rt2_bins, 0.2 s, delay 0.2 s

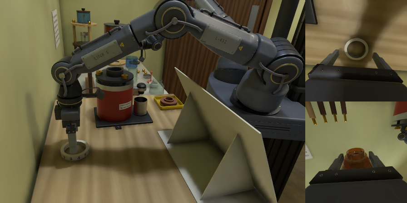R 620 -246 262, 82 57 0, -57 82 0, 79. L 653 272 55, 0 0 -100, -33 95 0, 107. Base. Camera 406 836 470, 1 -91 -42, -100 -5 7

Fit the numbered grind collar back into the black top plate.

0 128 128 128 128 128 128 75 128 128 117 127 128 128 6 128 128 128
